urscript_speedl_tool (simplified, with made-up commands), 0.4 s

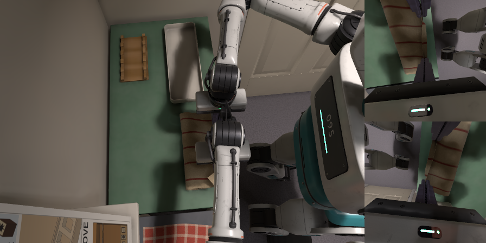R 80 836 346, 1 100 0, -100 1 -5, 2. L 78 838 208, 0 100 0, 100 0 6, 2. Base. Camera 1674, -3 92 38, 100 3 0

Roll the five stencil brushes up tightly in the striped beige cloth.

right: speedl(in_tool([0.001, -0.006, 0.050, 0.00, 0.00, 0.00]), a=5)
right: rq_move(226)
left: speedl(in_tool([0.001, 0.002, 0.046, 0.00, 0.01, 0.00]), a=5)
left: rq_move(227)
set_base([0.000, 0.000, 0.000])
